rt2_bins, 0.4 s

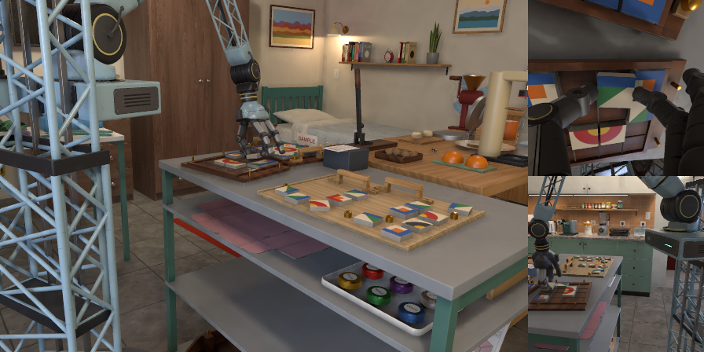R 655 -108 56, -3 -20 -98, -18 -96 20, 45, tips 0 -36 176, 30 95 176, 0 32 178, -30 95 176. Camera -655 -899 373, 84 48 -26, 50 -86 3

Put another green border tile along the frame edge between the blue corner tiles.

0 128 128 122 128 128 128 204 128 124 129 128 128 128 128 133 130 128 128 128
